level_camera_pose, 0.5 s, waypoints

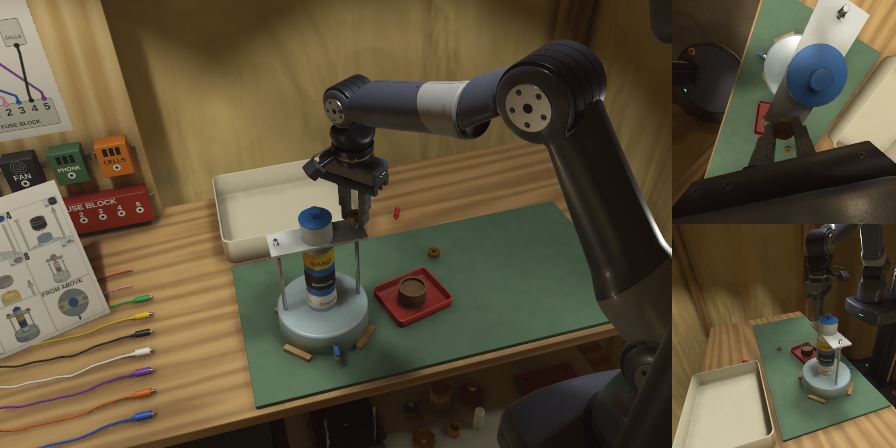R 1 685 849, 0 100 0, -84 0 54, 25. Base. Camera 1761, -3 64 77, 100 5 0
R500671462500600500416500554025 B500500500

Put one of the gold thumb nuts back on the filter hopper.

R500675462500600500416500554019
